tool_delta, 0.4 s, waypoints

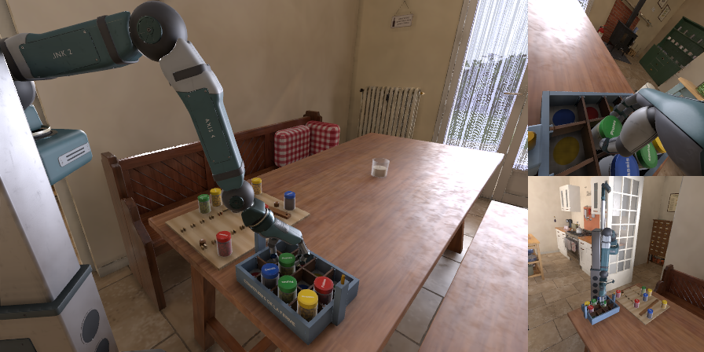R 51 482 574, 2 100 10, 99 0 -12, 39, tips 15 20 125, 24 74 125, 7 74 125. Base. Camera 1303, -1 39 92, 100 2 0

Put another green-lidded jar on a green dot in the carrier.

R500500502500500500509t500494500i500505500m500505500 B500500500
